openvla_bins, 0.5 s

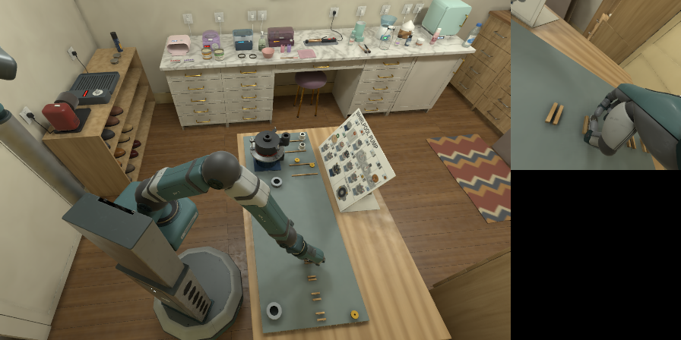R 217 363 1005, 0 63 78, 97 19 -15, 4, tips 18 33 106, 18 61 108, 7 44 67. Base. Camera 1921, 0 -63 -78

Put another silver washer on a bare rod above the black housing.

127 115 117 128 127 127 4 128 128 128 128 128 128 128 128 128 128 128 128
